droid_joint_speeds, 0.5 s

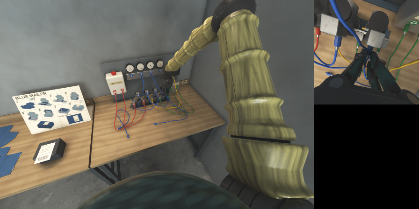R joints 126 19 10 88 -31 -36 12, 850 -325 151, 9 0 -100, 4 -100 0, 12. Torso joints 757. Base. Head -17 44. Camera 129 -25 760, 69 -21 -69, -29 -96 0

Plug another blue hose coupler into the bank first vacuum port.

[-0.01, -0.01, 0.00, -0.01, 0.00, 0.00, 0.00, 0.77, 0.000, 0.000, 0.000, 0.000, 0.00, 0.00]
